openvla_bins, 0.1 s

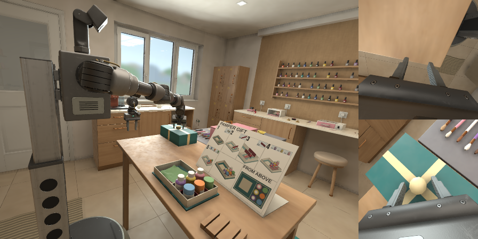R -6 63 1344, -6 67 74, 100 8 2, 65. L -365 73 1235, -7 97 22, -82 7 -57, 49. Base. Camera 466, 8 -97 -22

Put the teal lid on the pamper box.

128 128 128 128 128 128 122 128 128 128 128 128 128 114 128 128 128
